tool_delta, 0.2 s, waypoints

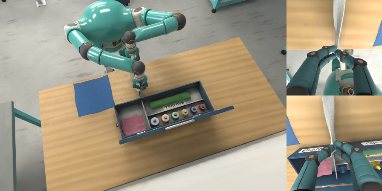R -37 1045 498, 1 100 0, 97 -1 23, 0, tips 0 -7 146, 12 7 148, -12 7 147. L -84 1046 693, 3 100 -1, -97 2 -22, 0, tips 0 11 144, 12 -2 146, -12 -2 146. Base. Camera 1180, -2 92 39, 100 2 0

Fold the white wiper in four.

R500503490500500500500t500517492i500487494m500488494 L499498490500500500500t500490496i500508496m500508496
